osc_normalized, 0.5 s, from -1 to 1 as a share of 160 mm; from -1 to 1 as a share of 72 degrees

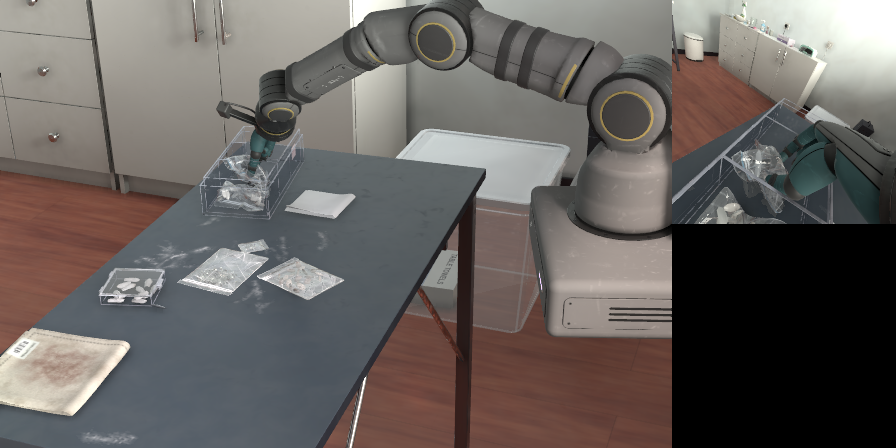R 616 -335 38, 37 -4 -93, -12 -99 0, 11, tips 13 23 105, 13 56 105, 5 37 61. Base. Camera 312 1308 754, 9 -89 -45, -100 -9 -3

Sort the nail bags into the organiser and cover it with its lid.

[0.001, 0.001, 0.154, 0.000, 0.000, 0.000, 0.70, 0.000, 0.000, 0.000, 0.000, 0.000, 0.000, 0.000, 0.000, 0.000, 0.000, 0.000, 0.000]
